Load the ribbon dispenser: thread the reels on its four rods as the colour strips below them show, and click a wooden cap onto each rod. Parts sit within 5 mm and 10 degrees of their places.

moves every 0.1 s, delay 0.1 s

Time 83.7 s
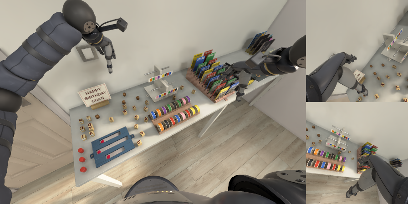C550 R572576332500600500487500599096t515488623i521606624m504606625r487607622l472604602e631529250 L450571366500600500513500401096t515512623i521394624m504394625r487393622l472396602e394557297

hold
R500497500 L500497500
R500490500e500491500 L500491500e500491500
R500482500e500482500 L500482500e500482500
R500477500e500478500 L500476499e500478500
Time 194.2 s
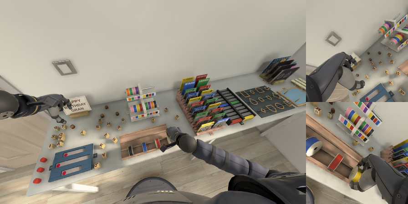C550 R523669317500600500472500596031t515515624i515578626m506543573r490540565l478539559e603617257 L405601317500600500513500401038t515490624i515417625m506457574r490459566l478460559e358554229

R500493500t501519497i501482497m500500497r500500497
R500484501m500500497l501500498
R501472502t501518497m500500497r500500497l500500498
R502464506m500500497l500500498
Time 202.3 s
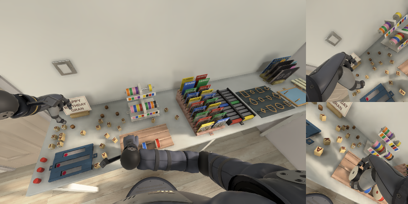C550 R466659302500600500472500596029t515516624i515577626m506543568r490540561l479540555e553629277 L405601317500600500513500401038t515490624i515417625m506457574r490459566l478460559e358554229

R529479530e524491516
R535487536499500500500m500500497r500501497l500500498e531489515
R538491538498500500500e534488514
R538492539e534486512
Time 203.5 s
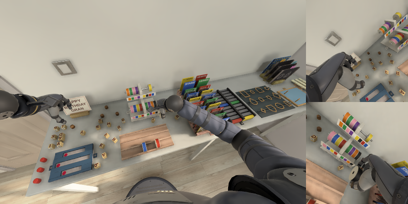C550 R511644351501600495472505596030t515516624i515577626m506545563r490542556l478542551e587611292 L405601317500600500513500401038t515490624i515417625m506457574r490459566l478460559e358554229

R516491551499500499500
R507492552499500500500
R498492553499500500500
R489492552499500499500e468482530
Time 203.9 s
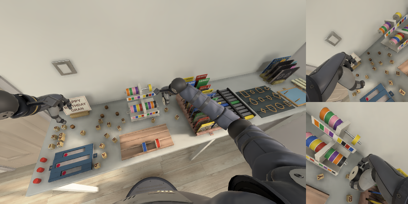C550 R516640373502600492472508596030t515516624i515577626m506545563r490542556l478542551e584604300 L405601317500600500513500401038t515490624i515417625m506457574r490459566l478460559e358554229

R481493550499500499500
R475495546
R473496540500500500500
R478497528
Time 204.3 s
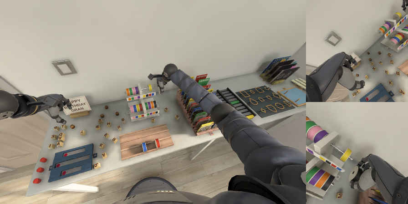C550 R508637395502599490472510595030t515516624i515577626m506545563r490542556l478542551e567596313 L405601317500600500513500401038t515490624i515417625m506457574r490459566l478460559e358554229

R485498517500500499500
R493499507
hold
hold
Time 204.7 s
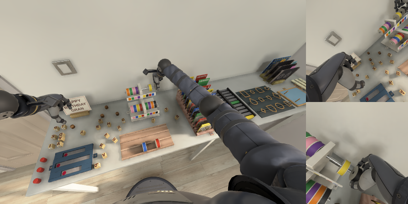C550 R503636401503599489472511595030t515516624i515577626m506545563r490542556l478542551e555590318 L405601317500600500513500401038t515490624i515417625m506457574r490459566l478460559e358554229

R496500499
R492500498
R489500497
R488500496
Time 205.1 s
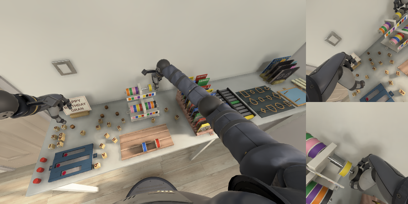C550 R500636401503599490472511595030t515516624i515577626m506545563r490542556l478542551e554590318 L405601317500600500513500401038t515490624i515417625m506457574r490459566l478460559e358554229

R484500495
R480499494t501514498i501486498r500501500
R481499495t500505500i500495500r500501500
R485500496t500499500i500501500r500499500
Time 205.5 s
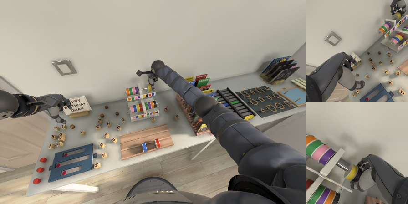C550 R493637398503599490472511595031t515515624i515577626m506545563r490543556l478542551e550590318 L405601317500600500513500401038t515490624i515417625m506457574r490459566l478460559e358554229

R492500498t500498500i500502500r500499500
R498499499t500497500i500503500
R501492500t500496500i500504500
R500484501i500504500m500499503r500499502l500499502
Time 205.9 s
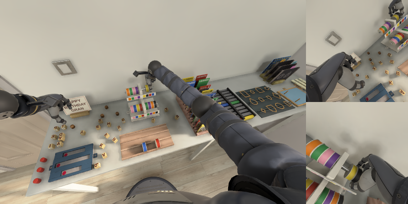C550 R490636398503599490472511595035t515512625i515580626m506545563r490542556l478542551e547590318 L405601317500600500513500401038t515490624i515417625m506457574r490459566l478460559e358554229

R500475498t500497500i500504500m500499506r500499503l501498505
R501469492r500499508l500499504
R504476477501500501500m500500506e523504499
R507489462m500500506l501498503
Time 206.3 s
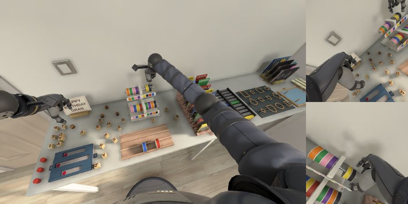C550 R490625395503600491472510595040t514509625i515584626m506544568r490540561l478540555e550588319 L405601317500600500513500401038t515490624i515417625m506457574r490459566l478460559e359554229

R510502453501500500500r500500502l501498503
R509509450501500500500m500500503r500500502l501499503
R508515449501500500500
R507519450501500500500l500500501
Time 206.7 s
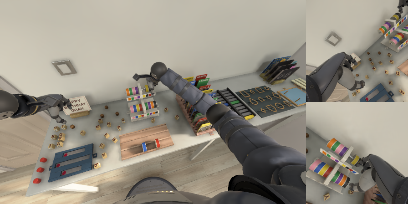C550 R494627372502600494472507596040t515509625i515584626m506544574r490540565l479539558e566599311 L405601317500600500513500401038t515490624i515417625m506457574r490459566l478460559e358554229

R508522451501500501500l500500501
R508524452l500500501e524519476
R508525453500499500500e522516476
R508525454501499500500e520516475
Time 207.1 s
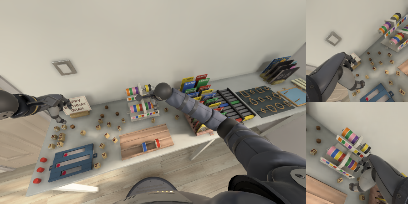C550 R497635353501600495472505596040t515509625i515584626m506544574r490540566l478539559e575607303 L405601317500600500513500401038t515490624i515417625m506457574r490459566l478460559e358554229

R507526454501500500500e519516473
R507526455501500500500
R507526455501500501500
R507526455501500501500
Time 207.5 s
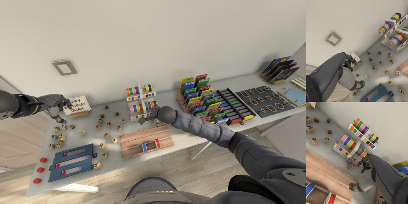C550 R501647333501600498471502596040t515509625i515584626m506544574r490540566l478539559e583614291 L405601317500600500513500401038t515490624i515417625m506457574r490459566l478460559e358554229

R508525456501500500500
R507523460501500500500e513507475
R504517471
R503511482
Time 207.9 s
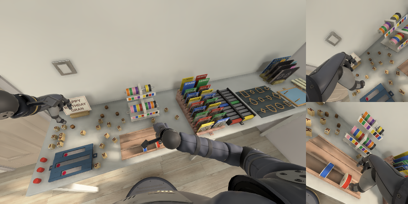C550 R504657315500600500471500596040t515509625i515584626m506544574r490540566l478539559e590618278 L405601317500600500513500401038t515490624i515417625m506457574r490459566l478460559e358554229

R502505491500500500500
hold
hold
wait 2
R499504501
